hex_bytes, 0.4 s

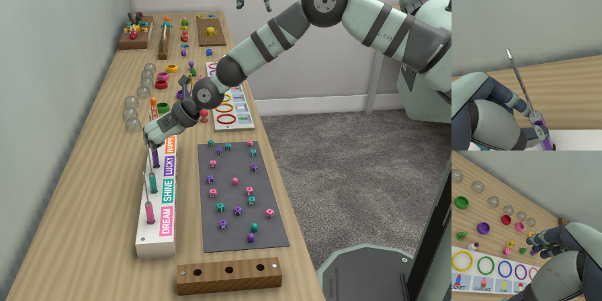R 83 269 1217, 0 100 0, -89 0 46, 81, tips 13 -10 103, 18 89 104, 3 90 105, -11 90 102. L -181 490 789, -31 86 41, 82 2 58, 3, tips 13 -26 104, 13 -47 106, 6 -37 54, -8 -35 49. Base. Camera 600, -1 54 84, 100 1 0

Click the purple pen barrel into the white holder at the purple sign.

800800800800800800000800800800800800800800800800800800800755805912801810801FFF800800800800800800800800800800800800800800800
